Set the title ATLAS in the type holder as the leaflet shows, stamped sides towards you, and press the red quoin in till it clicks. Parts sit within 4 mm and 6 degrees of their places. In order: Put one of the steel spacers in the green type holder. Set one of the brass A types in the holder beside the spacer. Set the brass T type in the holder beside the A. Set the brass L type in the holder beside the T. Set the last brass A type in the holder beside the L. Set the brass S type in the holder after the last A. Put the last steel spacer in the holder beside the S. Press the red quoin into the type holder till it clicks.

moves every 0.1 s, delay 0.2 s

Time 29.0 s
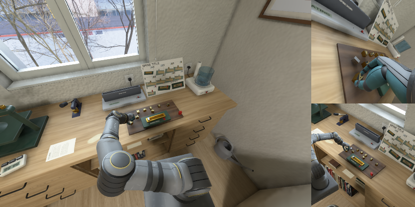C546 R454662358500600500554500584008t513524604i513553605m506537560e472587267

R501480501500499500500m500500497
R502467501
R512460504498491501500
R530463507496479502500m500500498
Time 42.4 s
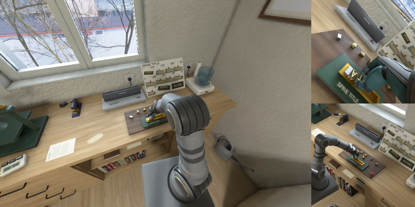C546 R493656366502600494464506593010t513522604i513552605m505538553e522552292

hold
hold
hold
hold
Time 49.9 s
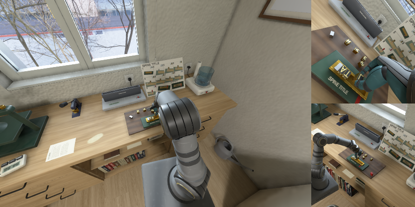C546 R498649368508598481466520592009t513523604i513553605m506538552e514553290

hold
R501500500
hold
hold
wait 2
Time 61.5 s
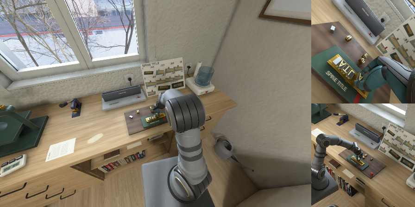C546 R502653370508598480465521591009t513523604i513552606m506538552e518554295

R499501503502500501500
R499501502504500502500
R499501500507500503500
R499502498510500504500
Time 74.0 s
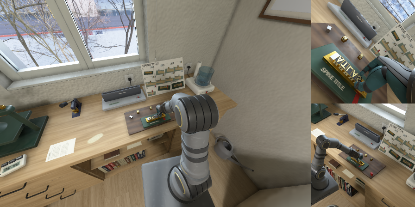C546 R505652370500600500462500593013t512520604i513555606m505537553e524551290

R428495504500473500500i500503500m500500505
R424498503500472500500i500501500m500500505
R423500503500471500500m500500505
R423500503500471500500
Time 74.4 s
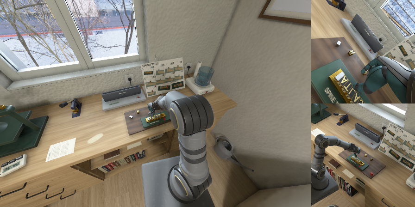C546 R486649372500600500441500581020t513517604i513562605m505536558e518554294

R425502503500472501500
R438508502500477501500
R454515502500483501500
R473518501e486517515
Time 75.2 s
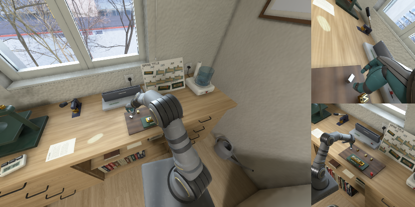C546 R452655372500600500413500550019t513517604i513562605m505536562e507564304

hold
hold
hold
hold
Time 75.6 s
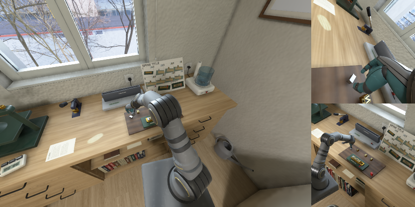C546 R453655372500600500413500550019t513517604i513562605m505536562e507564305

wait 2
R499506499
R498513497
R498518496
R498518496
R499514498
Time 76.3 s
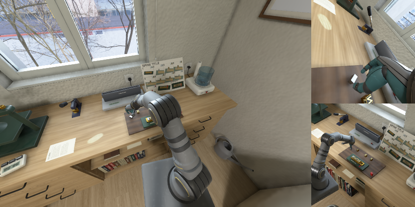C546 R452658372500600500413500550019t513517604i513562605m505536562e506565306

R500510499
hold
hold
hold
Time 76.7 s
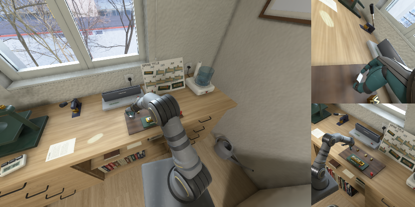C546 R451662371500600500413500550019t513517604i513562605m505536562e506567307

hold
Rt500504500i500496500
hold
Rt500504500i500496500
Rt500504500i500496500
Ri500496500
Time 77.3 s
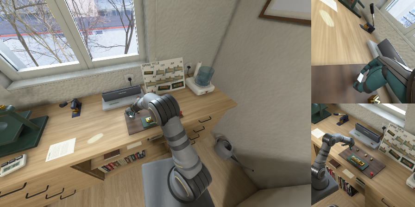C546 R451662371500600500413500550014t513520604i513559605m505536562e506567308

Rt500503500i500496500
Rt500504500i500496500
Rt500501500i500501500
Rt500503499i500496499
Rt500507498i501492498m500500498
Rt501510497i502489497m500500497
hold
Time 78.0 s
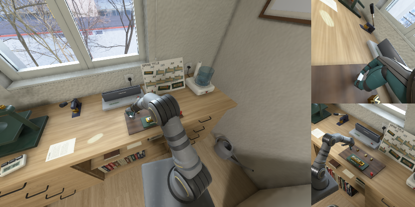C546 R451662371500600500413500550009t513523604i513555605m505536562e506567308

R501497500t501510497i502490497m500500497
R501491500t501510498i501490497m500500497
R502480500
R503467500m500500497
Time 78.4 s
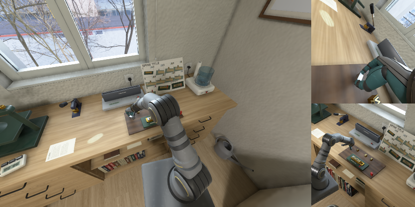C546 R452662371500600500413500550008t513524604i514554605m505536558e506566307

R515461500499504499500
R536464502498512497500
R557474502496519496500m500500498
R572485503495524495500
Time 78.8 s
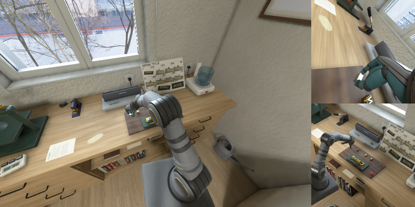C546 R455652371501600499415501553008t513524604i513554605m506536555e508561302

R579493502495526494500
R582498502494527494500
R584500502494528494500m500501499e512490487
R584501503493528495500e510493490
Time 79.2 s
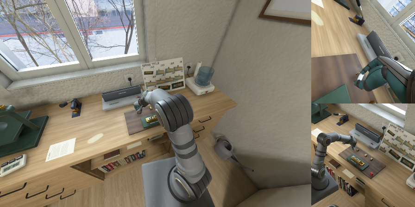C546 R475648372505600495429507571008t513524604i513554605m506536554e514556295

R578501503493526495500e507496495
R567502503493522496500e504499500
R550504502494517496500
R532507501
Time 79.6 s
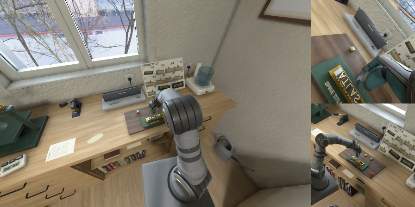C546 R500648372507599486453516587008t513524604i513554605m506537553e517554293

R516507501498505498500
R507505500
hold
R501501500
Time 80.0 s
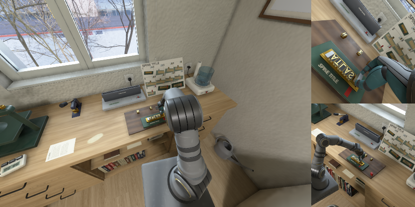C546 R510650372508598481464521591008t513524604i513554605m506537553e517554294

hold
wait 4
R500504501
R500509501
R500511501500501500500
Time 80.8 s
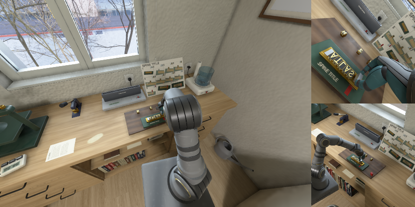C546 R510651372508598481464521591008t513524604i513554605m506537553e517554294

R500510501
R501507501
R501505501
R500503502500500501500
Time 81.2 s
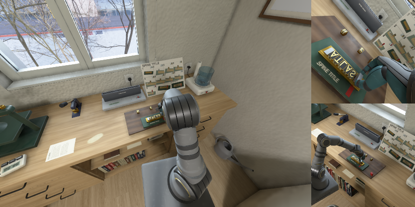C546 R510654373508598481465521591008t513524604i513554605m506537553e516555296

R498502503501500501500
R498501502504500502500
R499501500507500503500
R500502498510500504500
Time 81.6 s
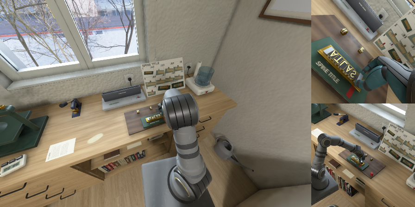C546 R510655373507598481465520591009t513524605i513553605m506537553e516556297

R499504497512500505500
R499504496513499505500
R499503496512500504500
R500502497t502512497i501493498
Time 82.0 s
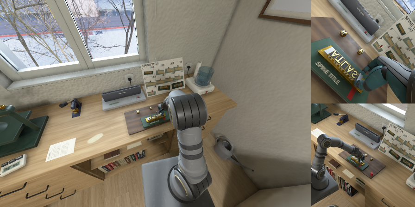C546 R509656373502600493464507593009t513523605i513552605m506537553e522554296

R501502498
hold
hold
R500500500
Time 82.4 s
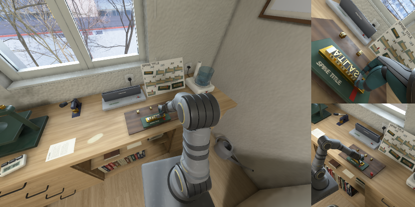C546 R509657372500600500464500593009t513524605i513553605m506537553e526553295

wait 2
Rt501508498i500493499
R500499500t500503499i500498499
Rt500499500i500501500
R500497501t500499500
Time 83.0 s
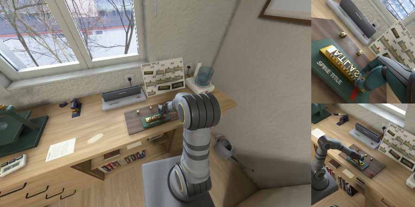C546 R509657372500600500464500593009t513524605i513554605m506537553e527553295

R501488501t500498500i500502500
R504479502500498500500t500497500i500502500
R518477506500488500500t500494500i500505500m500500501
R533481511500478500500t500495500m500499505
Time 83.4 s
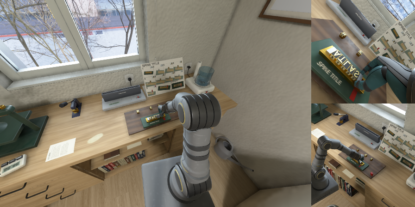C546 R509655372500600500464500593012t512522605i513556605m506537553e526552293

R547488515500470500500i500504500m500500505
R554494517500465500500t500499500m500500505
R557498518500463500500m500500505
R557500518500462500500
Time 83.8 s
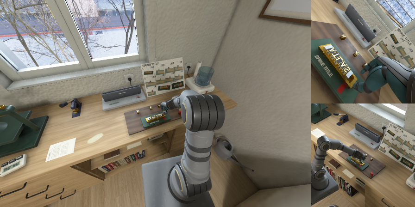C546 R519649375500600500444500583019t512517605i513561605m506537557e530553296

R557501518500463501500m500500503
R556502517500464501500
R549505514500469501500
R538508511500475500500
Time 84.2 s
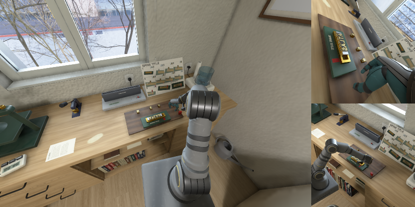C546 R536649381500600500416500554019t512517605i513561605m506537562e537562309

R524511507500484500500
R512511504
hold
hold
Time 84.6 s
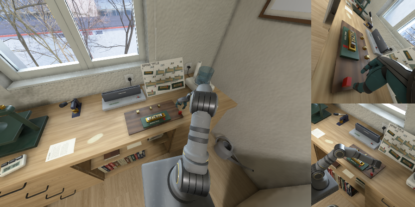C546 R548652384500600500404500529019t512517605i513561605m506537562e543570317

R500501500
hold
hold
hold
hold
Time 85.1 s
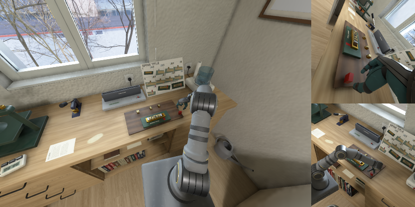C546 R548653384500600500404500529019t512517605i513561605m506537562e543571318

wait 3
R500500498500491500500
R499501496500482500500
R499501495500475500500
R499501495500473500500
R499501495499475500500
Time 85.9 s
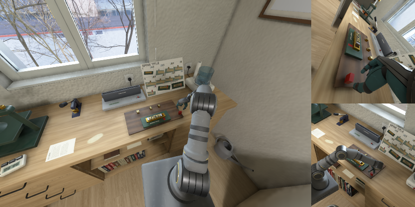C546 R548653384500600500401500515019t512517605i513561605m506537562e544573319

R500501496499479500500
R500504497500486500500
R500508497500492500500
R500514497
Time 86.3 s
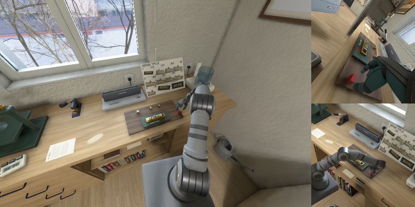C546 R548653382500600500400500491019t512517605i513561605m506537562e545577322

R500518497
R500516498
R500511498
hold
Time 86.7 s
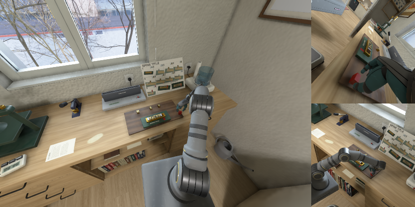C546 R548658381500600500401500487019t512517605i513561605m506537562e545579323

hold
hold
hold
Rt500503500i500498500
Rt500506500i500495500
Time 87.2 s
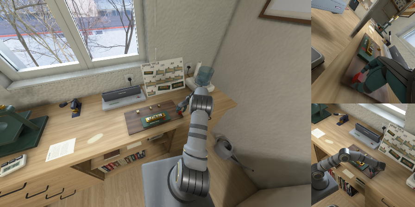C546 R548660381500600500401500488019t512517605i513561605m506537562e545579323

hold
Rt500505500i500495500
Rt500505500i500495500
Rt500504500i500495500
Rt500501500i500499500
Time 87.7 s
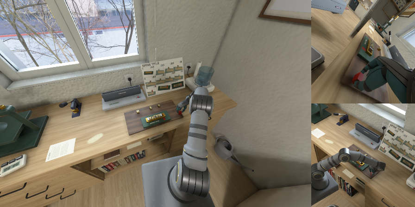C546 R548660381500600500401500488011t513523605i513556605m506537562e545579323

Rt501504498i501495498
Rt501509497i501491497m500500497
Rt501511497i501489497
Ri501491497
R500495500i502490497m500500497
